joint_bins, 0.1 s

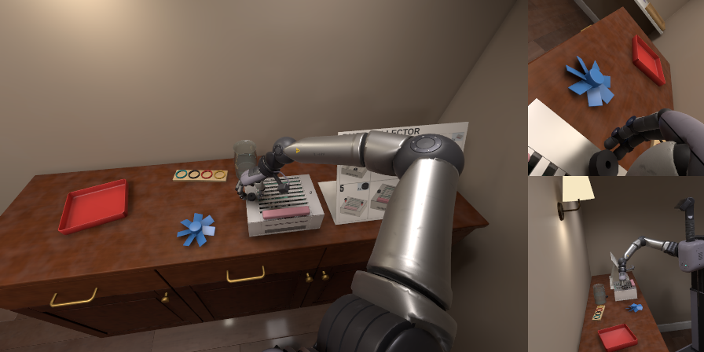R joints 130 64 29 98 134 37 129, 497 -252 956, -1 -1 -100, 61 79 -1, 34, tips 13 16 104, 20 63 105, 5 62 105, -9 33 55. Torso joints 811. Base. Head -33 46. Camera 117 -48 1486, 58 -38 -72, -55 -83 0

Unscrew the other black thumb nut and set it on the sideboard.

133 123 119 132 122 120 145 108 128 128 128 128 128 128 128 128 128 128 128 128 128 128 128 128 128 128
